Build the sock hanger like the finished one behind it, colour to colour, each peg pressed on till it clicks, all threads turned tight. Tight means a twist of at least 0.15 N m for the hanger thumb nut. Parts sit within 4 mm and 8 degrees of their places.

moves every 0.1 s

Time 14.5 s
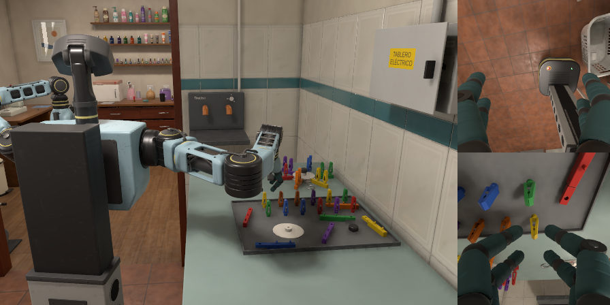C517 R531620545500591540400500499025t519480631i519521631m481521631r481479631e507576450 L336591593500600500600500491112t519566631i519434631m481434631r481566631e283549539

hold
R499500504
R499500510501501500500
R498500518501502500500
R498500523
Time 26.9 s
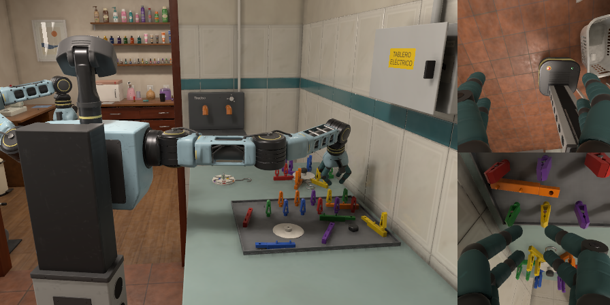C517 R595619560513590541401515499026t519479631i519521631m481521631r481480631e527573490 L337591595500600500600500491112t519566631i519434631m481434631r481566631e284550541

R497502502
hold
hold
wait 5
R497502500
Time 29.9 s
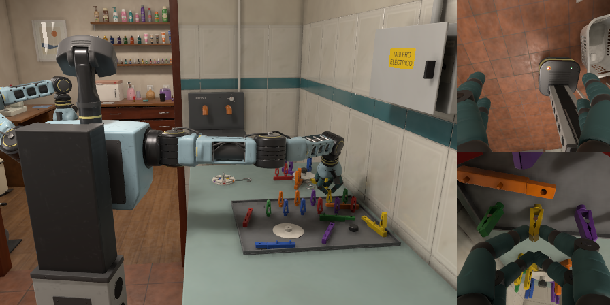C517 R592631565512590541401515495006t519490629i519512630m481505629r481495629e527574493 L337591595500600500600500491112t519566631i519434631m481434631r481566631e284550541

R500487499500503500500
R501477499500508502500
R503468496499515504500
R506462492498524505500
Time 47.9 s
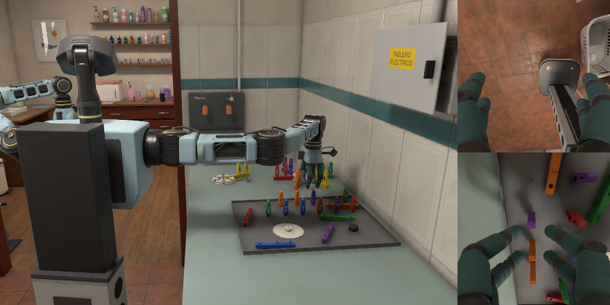C517 R573624559500600500510500400025t519479631i519521631m481521631r481479631e527572498 L337591595500600500600500491112t519566631i519434631m481434631r481566631e284550541

R495518501500499500500
R496520501
R497520500500499499500t500504500i500494500m500495500r500505500
R498516500
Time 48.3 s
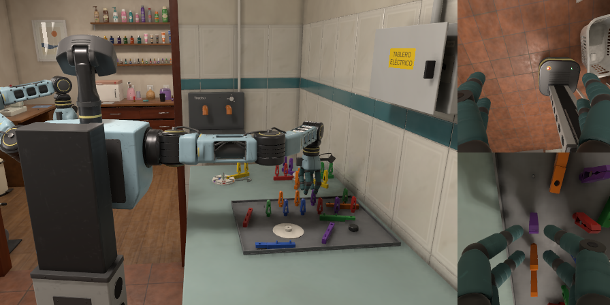C517 R572630560500600500511500401021t519481631i519518631m481519631r481481631e527573498 L337591595500600500600500491112t519566631i519434631m481434631r481566631e284550541

R498511499t500504500i500494500m500495500
R499506499t500504500i500494500m500495500r500505500
Rt500504500i500494500m500495500r500505500
Rt500504500m500495500
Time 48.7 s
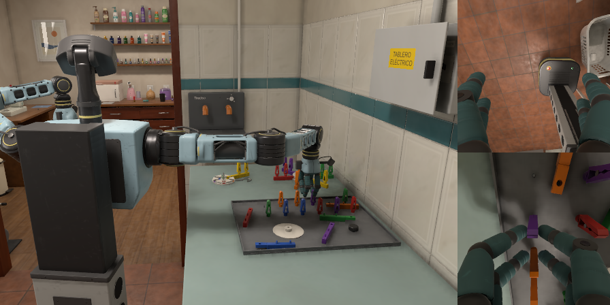C517 R572633560501600500511500401010t519486631i519512632m481513631r481487631e527573498 L337591595500600500600500491112t519566631i519434631m481434631r481566631e284550541

Rt500504500i500499500m500496500r500504500
Rt500508496i500486493m500487494r500512494
Rt500516491i500472483m500475485r500525485
Rt500523486i500462473m500468476r500532477
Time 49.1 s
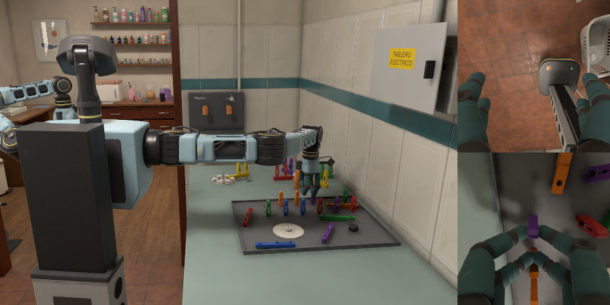C517 R572633560501600500511500401006t519488630i519510631m481505628r481494628e527573498 L337591595500600500600500491112t519566631i519434631m481434631r481566631e284550541

Rt500522488i500464475m500472480r500528480
hold
hold
R499495499
R499490499500499500500
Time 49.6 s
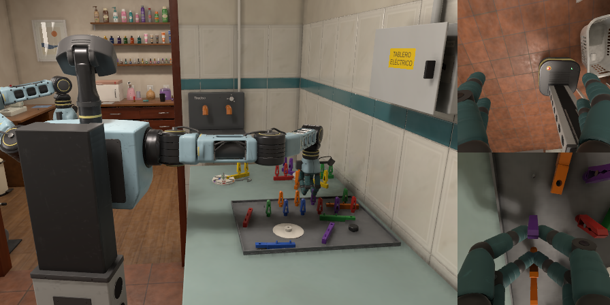C517 R572632560501600500511500401005t519489629i519510630m481505628r481495628e527573498 L337591595500600500600500491112t519566631i519434631m481434631r481566631e284550541

R499480498500493500500
R499470495500487500500
R499461487500478500500
R498458477500472501500
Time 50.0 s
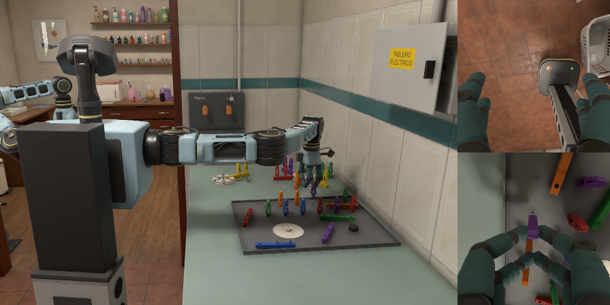C517 R572623558501600500527500404005t519489629i519510630m481505628r481495628e527572496 L337591595500600500600500491112t519566631i519434631m481434631r481566631e284550541

R498462463500468501500e498499470
R496470449500468501500e496501458
R494481435500471501500e491502446
R493490425500474501500e485503438
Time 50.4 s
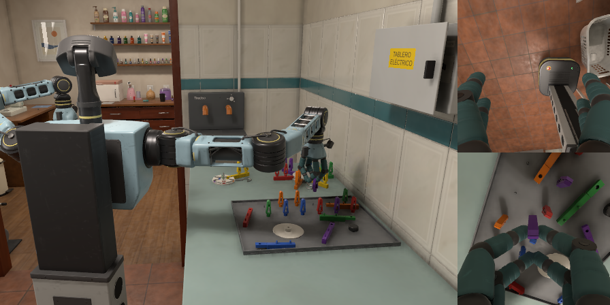C517 R571613542501600500558500419005t519489629i519510630m481505628r481495628e526572484 L337591595500600500600500491112t519566631i519434631m481434631r481566631e284550541

R492497419500477501500e479504435
R491500417499479501500e472500437
R490500417499480501500e468494440
R491500418499480501500e465494445
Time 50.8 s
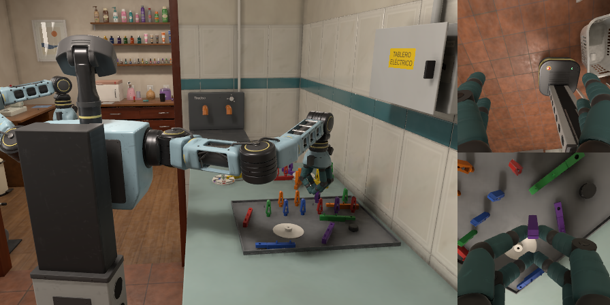C517 R568613515500600500576500435005t519489629i519510630m481505628r481495628e517572463 L337591595500600500600500491112t519566631i519434631m481434631r481566631e284550541

R491504423500481501500e465499452
R493510431500483501500
R494517445500487501500
R495520460499491500500
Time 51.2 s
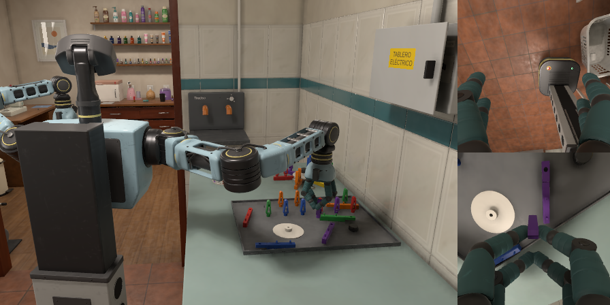C517 R565617494500600501587501450005t519489629i519510630m481505628r481495628e506572449 L337591594500600500600500491112t519566631i519434631m481434631r481566631e284549541

R497519476499494500500
R498517488
R499511495
hold
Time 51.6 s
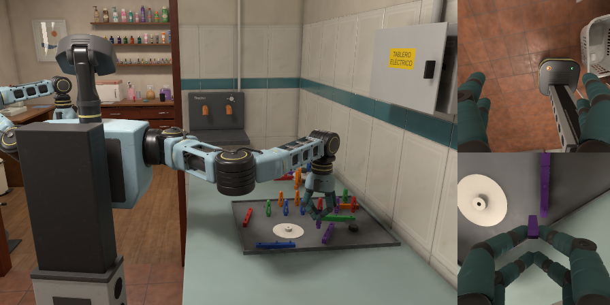C517 R565622490500600500589500454005t519489629i519510630m481505628r481495628e502573446 L337591595500600500600500491112t519566631i519434631m481434631r481566631e284549541

hold
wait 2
R503502499t499527483i500457464m500465470r500535471
R508504499500499499500t499529481i500456461m500464467r500536468
R513508498500498498500i500456460r500536468
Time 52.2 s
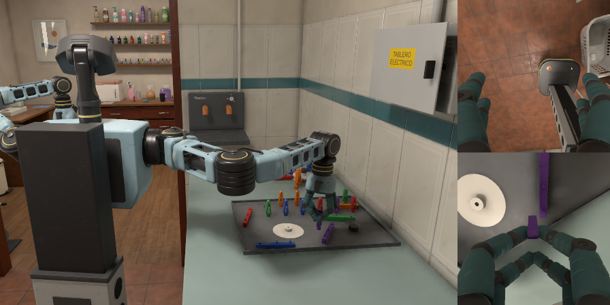C517 R565623490500600500589500454005t518489629i519510630m481504628r481495628e503573446 L337591595500600500600500491112t519566631i519434631m481434631r481566631e284549541

R515510498500498497500e504506504
R512512499500498497500
R507511499
R503511499
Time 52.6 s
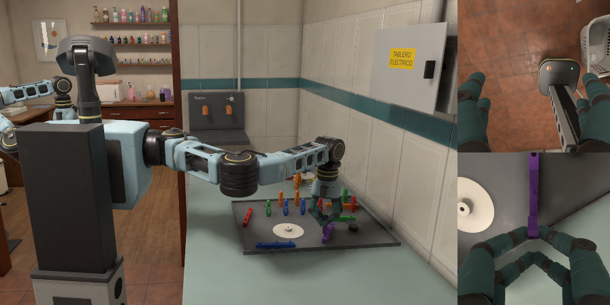C517 R570627489502600500590498456005t518489629i519510630m481504628r481495628e504575448 L337591595500600500600500491112t519566631i519434631m481434631r481566631e284550541

R501511499
R500512499
R500514499
R501515499
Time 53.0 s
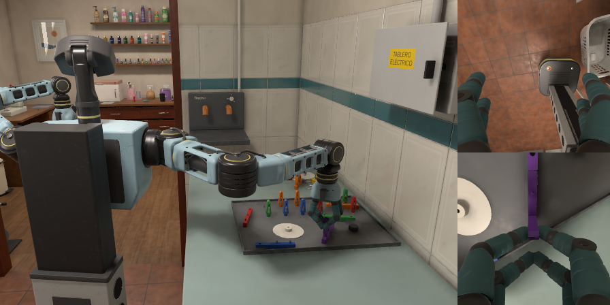C517 R570629489504600500590497456005t518489629i519510630m481504628r481495628e504575448 L337592594500600500600500491112t519566631i519434631m481434631r481566631e284550541

R502513499500500501500
hold
hold
R502511499
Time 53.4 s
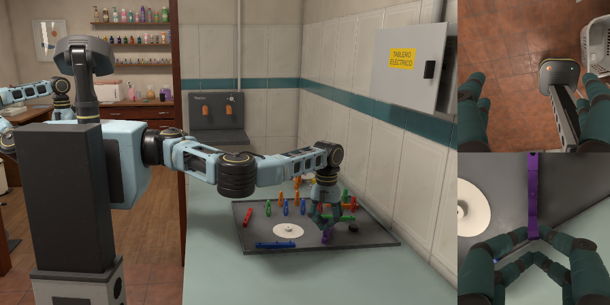C517 R570629489504600502590497456004t518489628i519510630m481504628r481495628e504576448 L336592594501600500600499491112t519566631i519434631m481434631r481566631e284550541

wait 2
R501509499t501523487i500464474m500470477r500530478
R502508499t500508497i500486494m500489494r500511494
R502506499t500499500i500501500m500501500r500499500
R502503500t500497500i500503500m500503500r500497500
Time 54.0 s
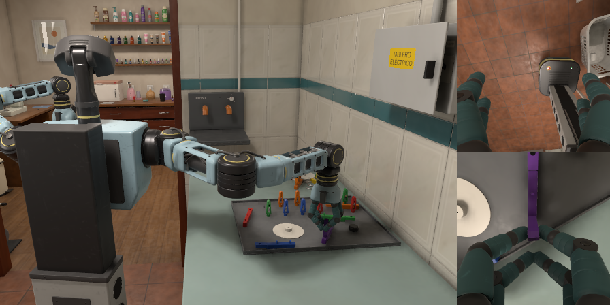C517 R570630489503600501590498456008t518487629i519512630m481506629r481493628e504576447 L337592595500600500600500491112t519566631i519434631m481434631r481566631e284550541

R501499500t500495500i500504500m500504500r500495500
R501491500t500492501i500508500m500510501r500491501
R500483503499504500500t500492502i500508500m500511502r500490502
R500478508500508500500t500497502i500505500m500509502r500491502e505496505
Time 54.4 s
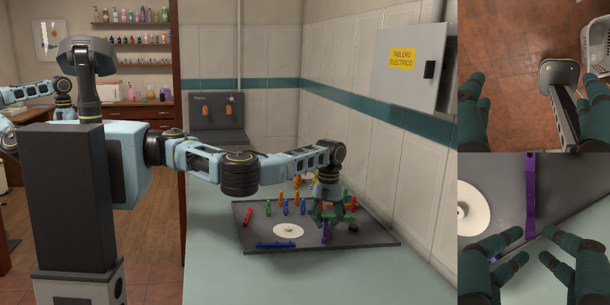C517 R571627489503600500589498454024t518479630i519519631m481516630r481485629e505575448 L337591595500600500600500491112t519566631i519434631m481434631r481566631e284550541

R504476520500515500500m500506502r500494502e513496513
R509478532500522500500e521496522
R516484547500530500500i500501501r500498501e529496534
R520490559500535500500e533495546
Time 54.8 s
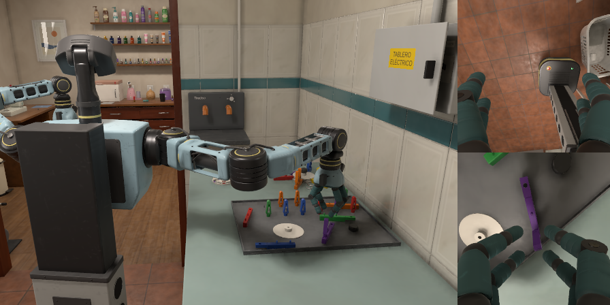C517 R575621500502600500574498433025t518480631i519521631m481520631r481480631e510573454 L337591594500600500600500491112t519566631i519434631m481434631r481566631e284550541

R523495569501538500500t501499500m500501500e535497555
R524499574501539499500r500499500e534498563
R525501575501539499500
R525503573500537499500
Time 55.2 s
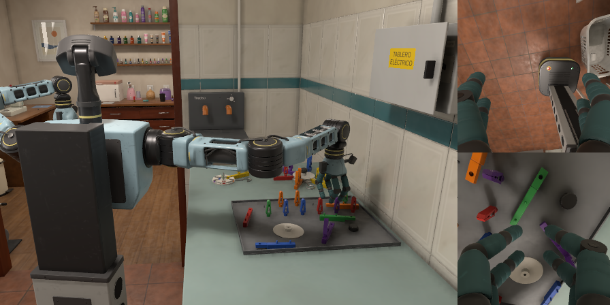C517 R584620524501600499539499408026t519479631i519521631m481520631r481480631e522572473 L337591595500600500600500491112t519566631i519434631m481434631r481566631e284550541

R522505564500533498500
R517506553500527498500
R512506537501519498500
R507506522501512498500
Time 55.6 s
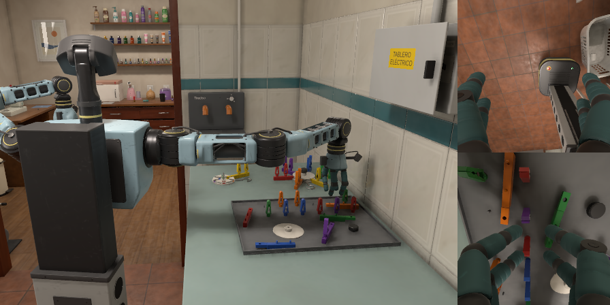C517 R590623541501600498510498401026t519479631i519521631m481520631r481479631e527572494 L337591595500600500600500491112t519566631i519434631m481434631r481566631e284550541

R504504510
hold
hold
hold
R499499500500500500500
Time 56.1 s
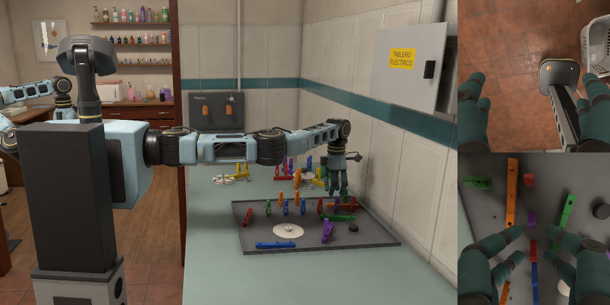C517 R591623542503600499507499400026t519479631i519521631m481520631r481479631e527572498 L337591595500600500600500491112t519566631i519434631m481434631r481566631e284550541

hold
hold
hold
R498504499501499499500
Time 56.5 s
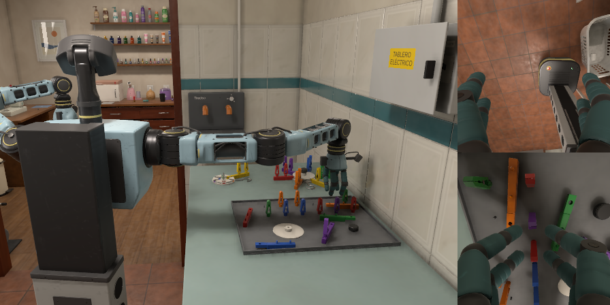C517 R591623543502600499507499400026t519479631i519521631m481520631r481479631e527572498 L337591595500600500600500491112t519566631i519434631m481434631r481566631e284550541

R497510499501498499500
R496518499501497499500
R496522499501497499500t500504501i500494500m500495500r500505500
R497521499
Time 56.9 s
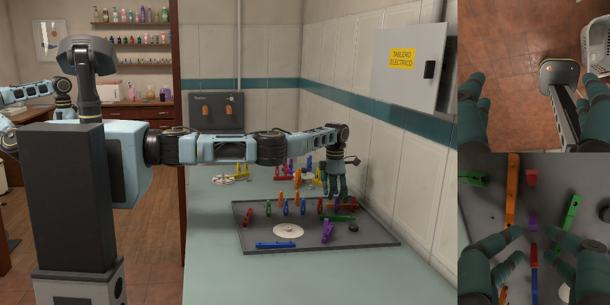C517 R590628543503600500509499400024t519480631i519520631m481520631r481480631e527573496 L337591595500600500600500491112t519566631i519434631m481434631r481566631e284550541

R498516499t500505500i500494500m500495500r500505500
R498509499t500506500i500494500m500495500r500505500
Rt500506500i500494500m500495500r500505500
Rt500506500m500495500r500505500
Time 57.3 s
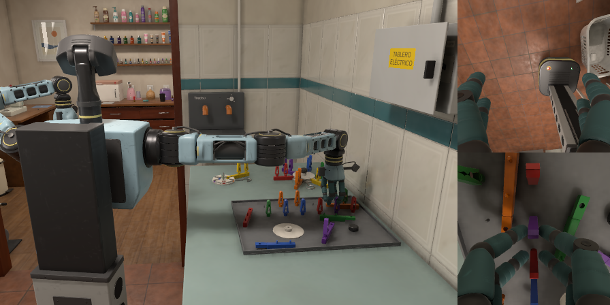C517 R590633543504600500510500401010t519487632i519513632m481513631r481486631e527573495 L337591595500600500600500491112t519566631i519434631m481434631r481566631e284550541

Rt500505498i500492497m500493498r500507498
Rt499514493i500478488m500480490r500519490
Rt499521488i500467478m500471481r500529481
Rt500518490i500470482m500478486r500522486
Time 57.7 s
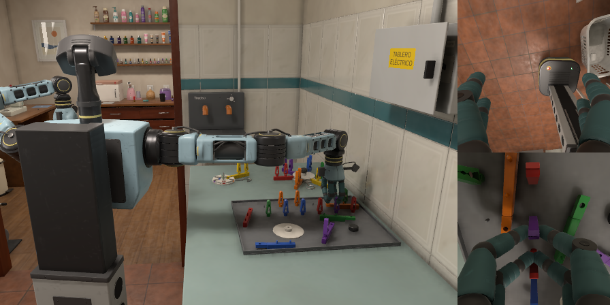C517 R590633543504600500510500401006t518489631i519511631m481505628r481495628e527573495 L337591595500600500600500491112t519566631i519434631m481434631r481566631e284550541

Rt500521488i500467479m500475483r500525484
Rt500523487i500464475m500472480r500527481
Ri500463474r500528480
Rm500472479
hold
R499497499
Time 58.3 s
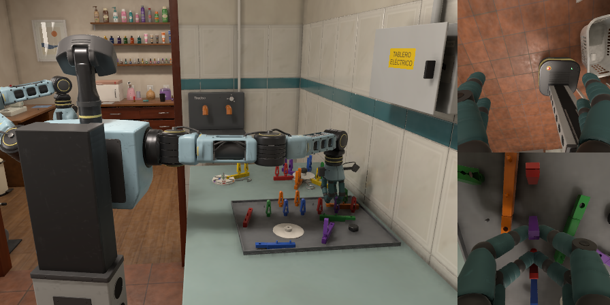C517 R590633543504600500510500401005t518490630i519511631m481505628r481495628e527573495 L337591595500600500600500491112t519566631i519434631m481434631r481566631e284550541

R499494499
R499488499501502500500
R498480499500507501500
R496474498500516501500
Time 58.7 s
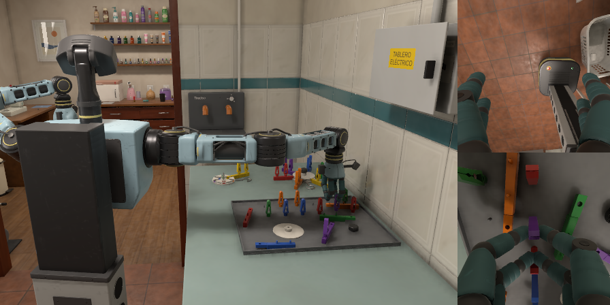C517 R590630543504600500508500400005t518490630i519511631m481505628r481495628e527573495 L337591595500600500600500491112t519566631i519434631m481434631r481566631e284550541

R492470496500527501500
R487472493500540501500
R483477489500551501500
R480484484500559501500e498500476
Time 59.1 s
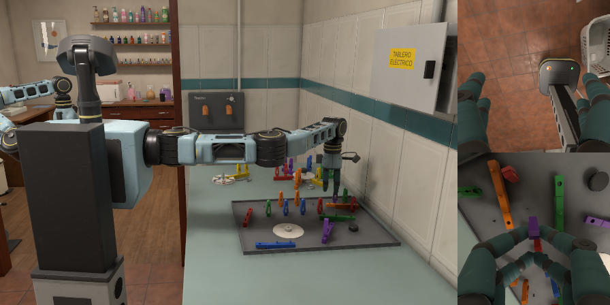C517 R587621541502600499470500405005t518490630i519511631m481505628r481495628e527571492 L337591595500600500600500491112t519566631i519434631m481434631r481566631e284550541

R478491480500564501500e497502471
R477496477500567501500e495503468
R477499475500568501500e493502468
R477500473500567501500e492502467
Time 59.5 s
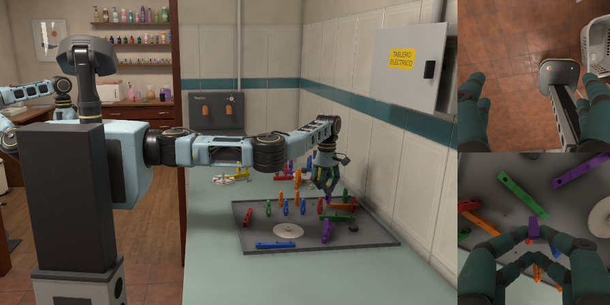C517 R580619535501600498414500449005t518490630i519511631m481505628r481495628e525572481 L337591595500600500600500491112t519566631i519434631m481434631r481566631e284550541

R478500471500566501500e490502467
R480500471499562501500e490502471
R482500473499555501500e491502474
R486500478499544501500
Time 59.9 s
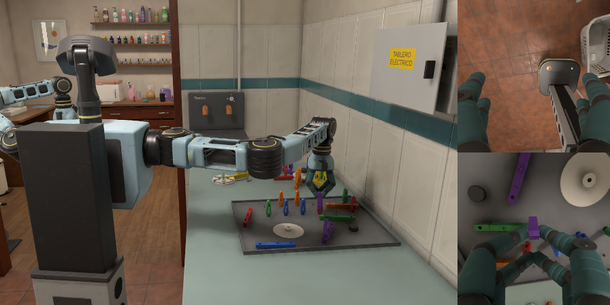C517 R573619526500600498402500517005t518490630i519511631m481505628r481495628e522573471 L337591595500600500600500491112t519566631i519434631m481434631r481566631e284550541

R490500483499532501500i499463474
R493500489499521501500i499463473
Ri499463473
Ri499463473
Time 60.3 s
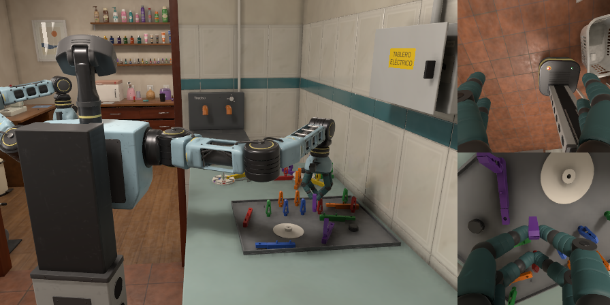C517 R570619522498600497411500546005t518490630i519511631m481505628r481495628e520573467 L337591595500600500600500491112t519566631i519434631m481434631r481566631e284550541

Rt501523487i499463473
Ri499463473
Ri499463473
Ri498463473 B499500500
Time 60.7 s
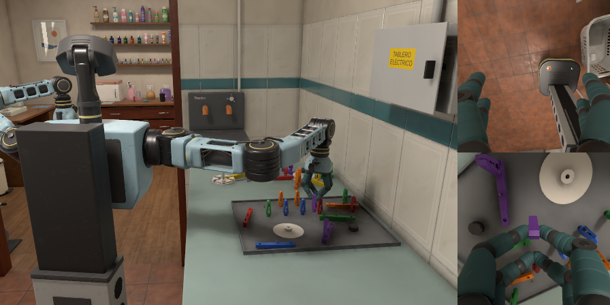C517 R570619522498600497411500546005t519490630i519511631m481505628r481495628e520573467 L337591595500600500600500491112t519566631i519434631m481434631r481566631e284550541

Ri499463473 B490498500
Rt499523487i499463473 B477495500
Ri499463473 B466492500
Ri499463473 B465492500
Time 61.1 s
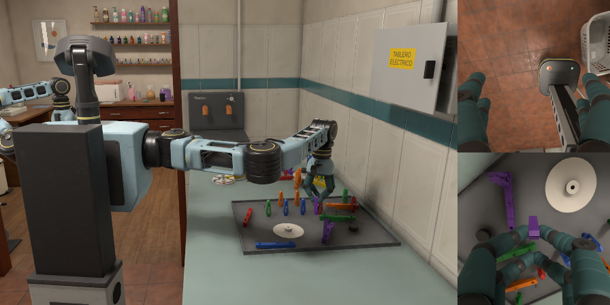C517 R571619514498600496411500546005t519490630i519511631m481505628r481495628e520573458 L338592587500600500600500491112t519566631i519434631m481434631r481566631e285550532

R500499496501500500500i499463473 B474495500
R499500503i499463473
Ri499463473
Ri499463473
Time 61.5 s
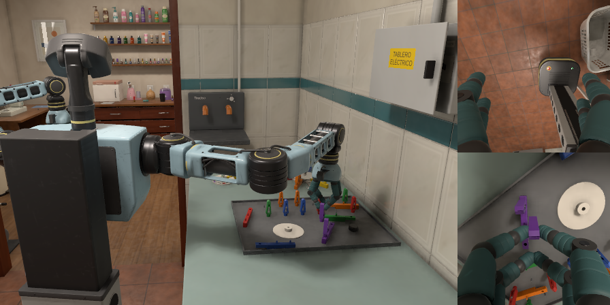C517 R572619505498600498411499546005t519490630i519511631m481505628r481495628e521573452 L339591578500600501600500491112t519566631i519434631m481434631r481566631e286550526

Ri498463473
Ri498463473
Ri498463473
R500499497i498462473
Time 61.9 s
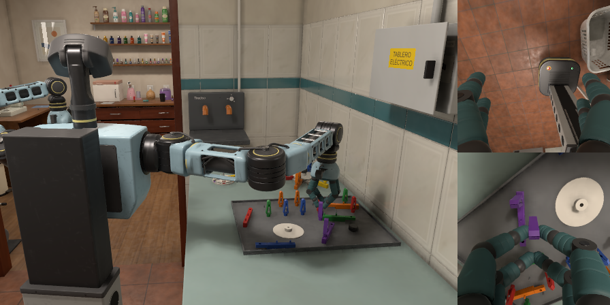C517 R572619506498600497411499546005t519490630i519511631m481505628r481495628e521573452 L339591579500600500600500491112t519566631i519434631m481434631r481566631e286550526

Ri498462473
Ri498462473
Ri498463473
Ri498463473
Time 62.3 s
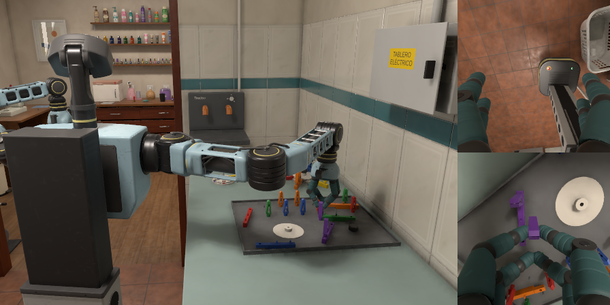C517 R572619507498600497411500546005t519490630i519511631m481505628r481495628e521573452 L339592580500600500600500491112t519566631i519434631m481434631r481566631e286550526

Ri498462473
Ri498462473
R500500499t500529482i498456462m500465470r500535470
R503502499t500530480i499455459m500463467r500537468
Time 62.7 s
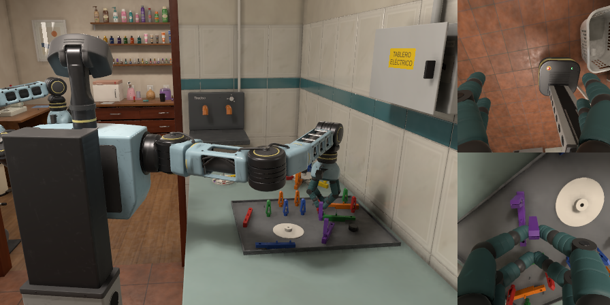C517 R572619507498600497411499546005t519490630i519511631m481505628r481495628e521573452 L339591580500600500600500491112t519566631i519434631m481434631r481566631e286550526

R507506498501500501500t500531480i499455458m500463466r500537467
R513511497502501502500i499455458
R517514497i498454458
R516515497i498454458
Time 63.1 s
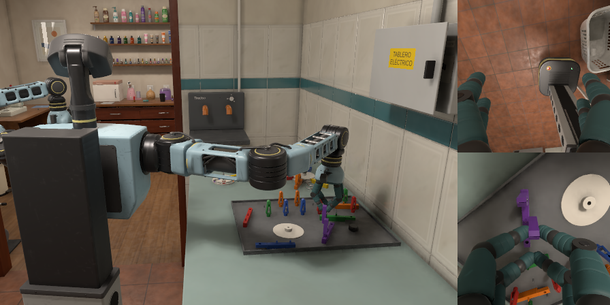C517 R575622506496600499412497547005t519490630i519511631m481505628r481495628e522573454 L339591579500600500600500491112t519566631i519434631m481434631r481566631e286550526

R512514498501501501500i498454458
R506512498i498455458
R502511499i498455458
R500510499i498454458
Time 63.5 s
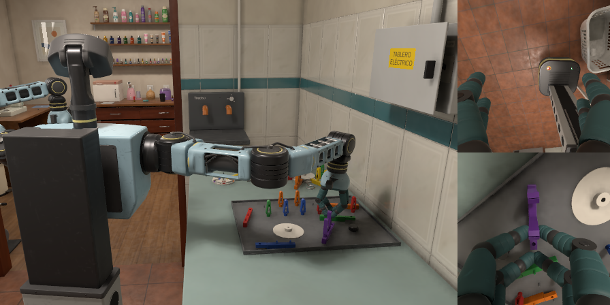C517 R579627506495600499412496548005t519490630i519510631m481505628r481495628e523573456 L339591580500600500600500491112t519566631i519434631m481434631r481566631e286550526

R500511499i498455458
R501513499i498455458
R502514499i498455458
R502514499i498455458
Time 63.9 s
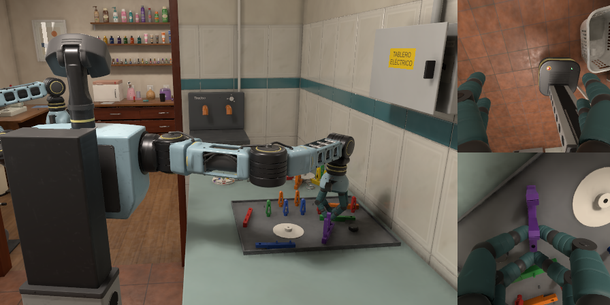C517 R578628506495600499412496548005t519490630i519510630m481505628r481495628e524573457 L338592579501600500600499491112t519566631i519434631m481434631r481566631e286550526

R503514499t500531479i500455461
hold
R502511499
hold
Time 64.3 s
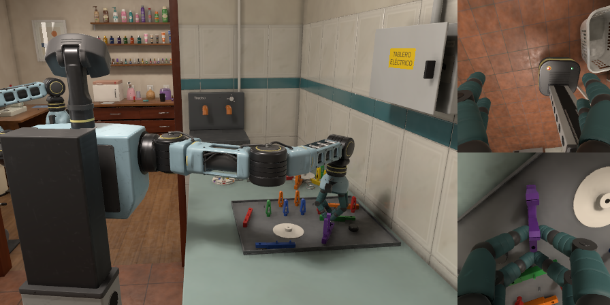C517 R578629506495600499412496548004t519490629i519511631m481505628r481495628e524573457 L338592579501600500600499491112t519566631i519434631m481434631r481566631e286550526

hold
R502507499t500530481i500456463m500464468r500535469
R502503499t500528483i500458467m500466472r500533473
R502494499t500526484i500460469m500468474r500531475
R502484498501503499500t500525485i500461471m500469476r500530477e500500497
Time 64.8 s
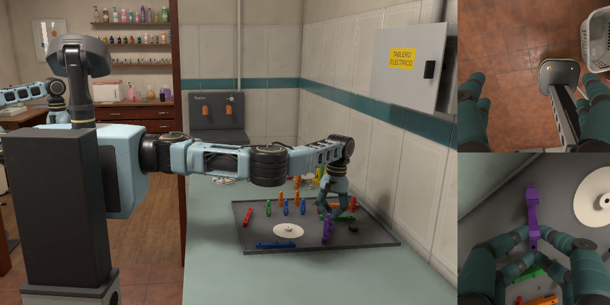C517 R579629506495600499412496548005t519490629i519511631m481505628r481495628e524573457 L339592580500600500600500491112t519566631i519434631m481434631r481566631e286550526

R502469498501510499500t500525486i500462472m500470477r500529478e499500499
R500456499500517499500t500524486i500462473m500471478r500529479
R494452504499523499500t500524487i500463474m500471479r500528480
R488454511499526499500m500472479
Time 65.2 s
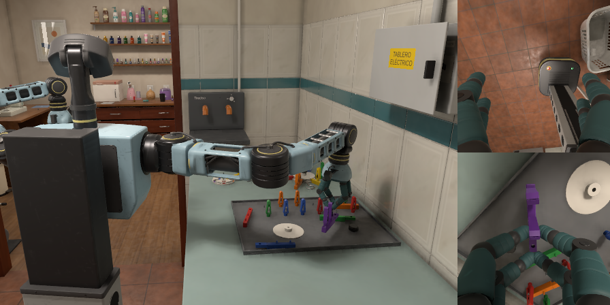C517 R579618506496600500420497561005t519490630i519511631m481505628r481495628e524572457 L339591579500600500600500491112t519566631i519434631m481434631r481566631e286550526

R479462522499525499500t500523487i500463475m500472480
R471471533499521500500e502492509
R461482544499514500500e504493513
R455490551i500464475r500527481e506498518
